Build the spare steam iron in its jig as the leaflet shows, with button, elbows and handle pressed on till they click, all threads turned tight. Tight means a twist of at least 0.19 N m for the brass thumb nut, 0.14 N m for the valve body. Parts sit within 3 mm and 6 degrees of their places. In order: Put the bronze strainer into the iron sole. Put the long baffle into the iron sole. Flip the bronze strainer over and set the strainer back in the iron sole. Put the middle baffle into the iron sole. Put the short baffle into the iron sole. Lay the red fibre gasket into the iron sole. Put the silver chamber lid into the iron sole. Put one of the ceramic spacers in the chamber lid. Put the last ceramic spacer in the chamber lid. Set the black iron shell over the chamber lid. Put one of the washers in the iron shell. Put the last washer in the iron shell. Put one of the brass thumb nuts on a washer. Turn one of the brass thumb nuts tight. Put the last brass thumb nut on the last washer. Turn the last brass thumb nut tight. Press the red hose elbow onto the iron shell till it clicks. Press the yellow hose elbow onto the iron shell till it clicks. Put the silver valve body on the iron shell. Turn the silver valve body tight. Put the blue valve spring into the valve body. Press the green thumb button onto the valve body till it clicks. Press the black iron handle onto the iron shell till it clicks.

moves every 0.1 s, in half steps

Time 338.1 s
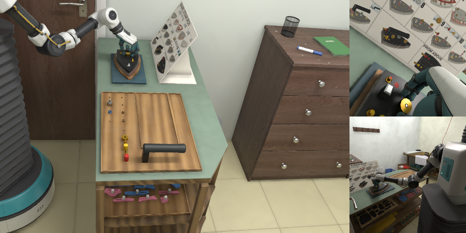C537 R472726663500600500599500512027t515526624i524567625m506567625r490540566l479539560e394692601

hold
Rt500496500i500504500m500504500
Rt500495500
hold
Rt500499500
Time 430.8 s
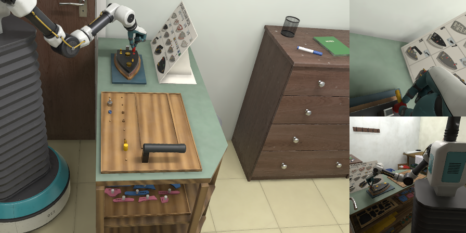C537 R478721677499600500556500583000t515537624i516557626m506544575r490540566l478540559e408692605

hold
R495514497
R495516497
R493520495497502503500i500499499
R495524494t501499501
R495524494497502503500i500497499
Rt501505499i501492498m500500498r500500498l501500499
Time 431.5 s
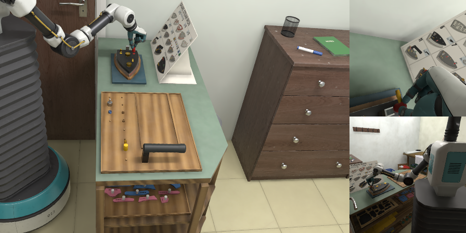C537 R478721676499600500557500582000t515536624i516557625m506544575r490540566l478540559e408692605

Rm500500497r500500497l501500498
R495522497m500500497
Rm500500498r500501498l500500498
Rm500500498r500501498
hold
R493524495497498503500m500500498l500500499
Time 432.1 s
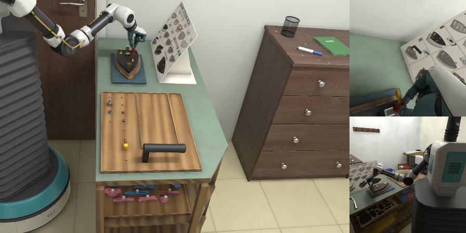C537 R478721676499600500557500582000t515537624i516556625m506544570r490541562l479540556e408692605

R493528495497496503500r500500499
R493530495497496503500
R494534492r500500499
R494536492m500500499l500500499
hold
hold
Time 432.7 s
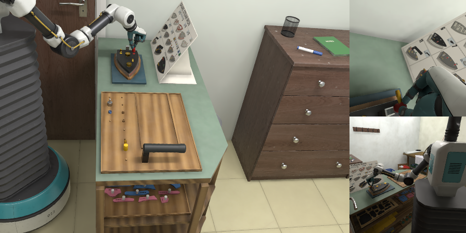C537 R477722676500600501556499583000t515536624i516556625m506544569r490541561l478540555e408692604

hold
R492538494
R492542494494502505500
R492546494
R491548492494502505500
R491550492
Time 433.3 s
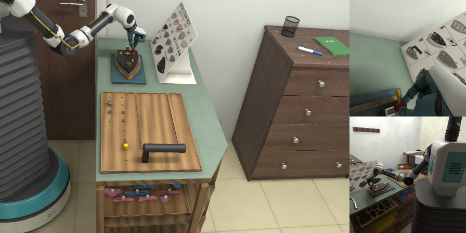C537 R477722676499600501557500582000t515536624i516557625m506544568r490541561l478540555e408692604

hold
Rm500499500l501500501
Rm500499501
hold
Rr500500501
hold
R492548494
R492552494495502504500
R491554492494502505500
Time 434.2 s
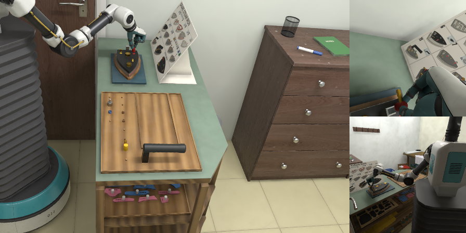C537 R477722676500600500558500582000t514537623i516559626m506543569r490541562l479540556e408692605

R491558492494502505500
hold
R491558492
hold
Rm500500501
hold
Rl500500501
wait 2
R493548495497496505500
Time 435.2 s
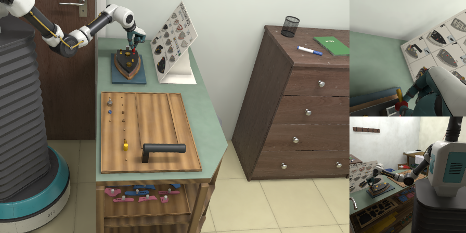C537 R477722676500600500558500581000t514538623i515560626m506543570r490541562l479540557e408692605

R495536497498494504500
R497526497497492503500
R499514498498492501500
R500504500500492500500
R501494502502494499500
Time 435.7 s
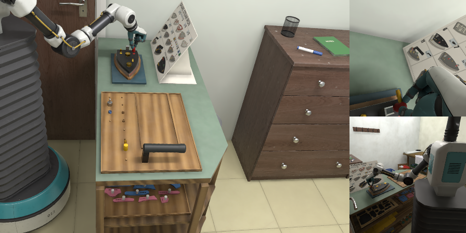C537 R478722676499600500553501585000t515536624i516558626m506543570r490541562l479540557e409692604

R498492501
R498492501500498500500
R497492500t500505498i501495498m500500499l500500499
R496488498t500505498i501494498m500500498r500500499
Rt500506498m500500497r499501498l500501498
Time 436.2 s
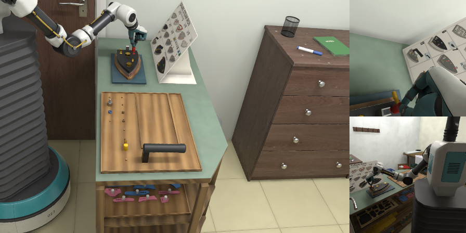C537 R478719676499600500552500586000t515540623i517551624m506544569r490541562l479540556e410691604

Rt499497502i499506502m500500502r500500502l500500502
Rr500501503l500500502
Rl500500503
Rt500499500m500500502r500500502l500500502
R497496500m500500502
Rm500500502
R499496498500500497500m500500502r500499501l501499501
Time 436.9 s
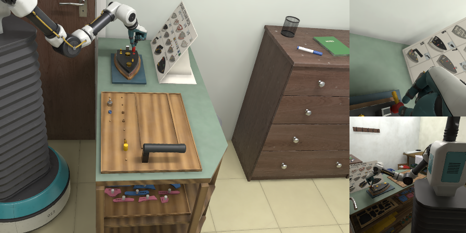C537 R478719676499600500552500586000t515537624i516557626m507543573r490541565l478540559e410692604

R499496498
hold
hold
Rt500503500i500497500
Rt500505500i500494500
Rt500505500i501494500
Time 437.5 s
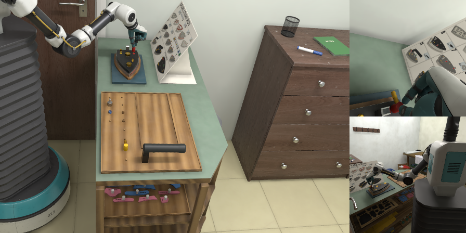C537 R478719676500600500552500586000t515539625i516555626m507543574r490540566l479539560e409692604

Rt501503499i501496499
Rt502519492i504480491m500500498r500500498l500500498
Rt502521492i503480491m500500497r500500497l501500497
Rt501514496i502488496m500500497
Rt501504499i501497499m500500497r500500497l501501497
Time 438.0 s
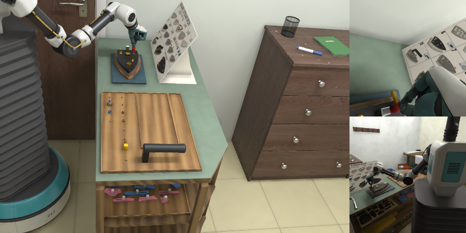C537 R478719676500600500552500586000t514542624i517551626m507543571r490540563l479539557e409692604

Rm500500497r500500497l500500497
R496500501t501503498m500500497l500500498
R496504501500500503500m500500497r499501498l500501499
R496508501m500500499
R497508500i500496499r500501500l500501500
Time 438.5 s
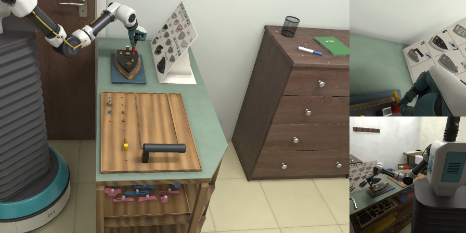C537 R478720677499600500552500586000t515540624i518551626m507544567r490541560l479540554e409692604

Rt501507498i501494498
Rt501508498i501493498m500500502r500500502l500499501
Rl500499502
Rt501508498i500492497m500500502r500500502
Rm500500502
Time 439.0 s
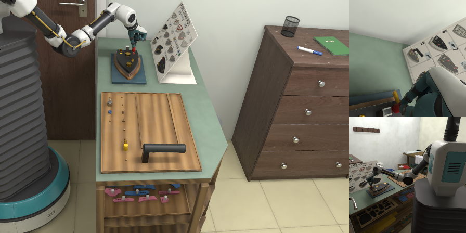C537 R478720677499600500552500586000t514541624i517551626m507543570r490541562l478539556e409692604

R496510498498502501500
R495514497t501509497
R495514497498504501500t502510497i502491497
Rt502511497i502490497
R495514497t502512497i502489496
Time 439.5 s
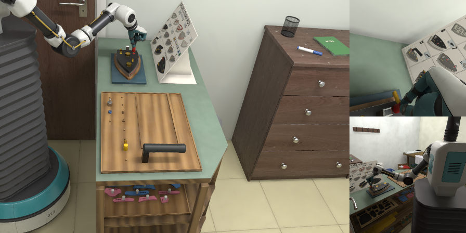C537 R478720677499600501554500584000t514541624i517551626m507543571r490541562l478539556e409692604

Rt502513496i502488495m500500499
Rt502514495i502486495
R495516497496504501500t502515494i502485494
R495514497497518503500t502516494i501484493
R493514498497526503500t502516494i499483493r500500499
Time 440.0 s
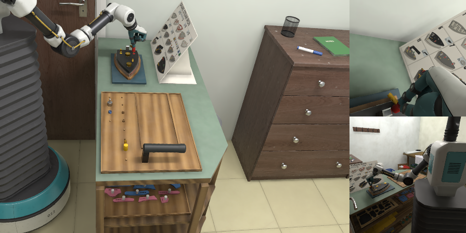C537 R478720676499600501560500580000t513542624i521550626m507543570r490541562l478539556e408692605

R493514498498520501500t503517493
Rt504514495i500486494
Ri502486494
Rt505516494i502485494
Rt505517493i502484493l500500499
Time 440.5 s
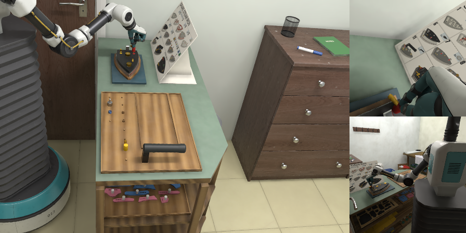C537 R478720676500600501565500576000t513542624i521549625m507543570r490541562l478539556e406692606

R496510498t504518493i500483492m500500499
R494506500498498501500t504519492i499482492
R494502500498496501500t504520492i500481491
R497496500t504515495i500486494
R500490500t506515495
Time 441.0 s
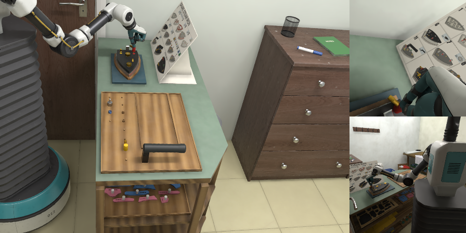C537 R478720677499600500563500577000t510542624i518548625m507543569r490541562l478539556e407692606

R500486500t506516494i501487494
R497484500499484498500t505503500i499500500m500500502r500500502l501500502
R496488498502464499500t505505499i499498499m500500503
R497490497502464499500t505510497i499492497
Rt506518493i503483492m499500500
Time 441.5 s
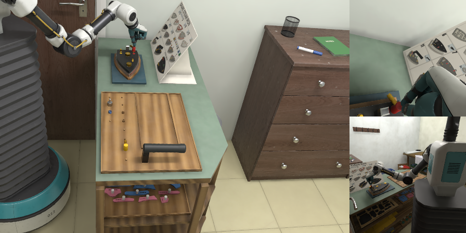C537 R478718676500600500548500588000t510543624i517550625m507543572r490541563l479539557e410691604

Rt506520493i503481492m500500498r500500499l500500499
Rt507520493
Rt507515495i502487495m500500497r499500497l500500498
Rt505498500i499504501l500501498
Ri500504501m500500501r500500501l500500501
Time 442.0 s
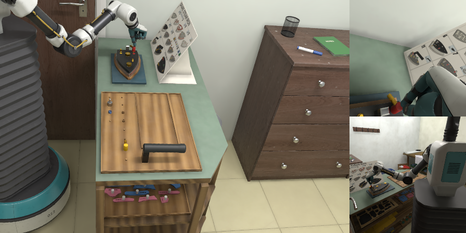C537 R478718677500600500548500588000t510542624i517550625m506543568r490541561l479540555e411691604

Rt505498500i501504501m500500503
Rt504496500i500505501m500500503
Rt503492500i499509501m500500503r500500502l500500502
Rt501491500i498509500m500500503r500499503
Rr500500502l500500502
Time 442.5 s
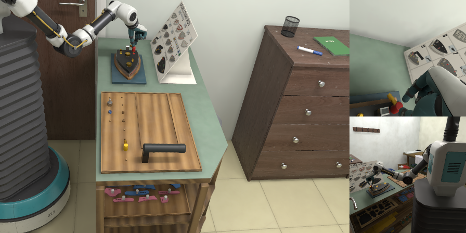C537 R478718676500600500548500588004t514533624i516560626m506543573r490540565l478539558e411691604

Rt500497500r500500502
Rt501499500r500500501
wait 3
Rt500504501i500495500
hold
Rt500504500
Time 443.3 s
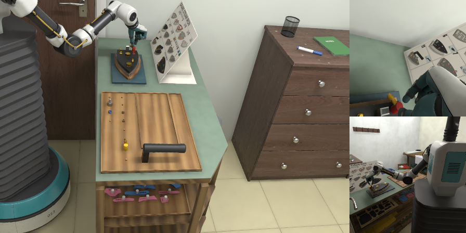C537 R478718676500600500548500588001t515535625i516558626m506543574r490540566l478539559e411691604

hold
hold
Rt500501500
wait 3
R496504501
R496512501
R496516501
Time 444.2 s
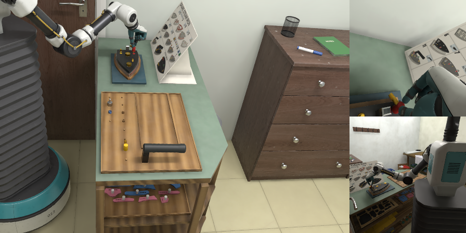C537 R478720677500600500548500588000t515537624i516557626m506543574r490540566l478539559e410691604

R497512500
R496508498
R496508498498500501500
hold
hold
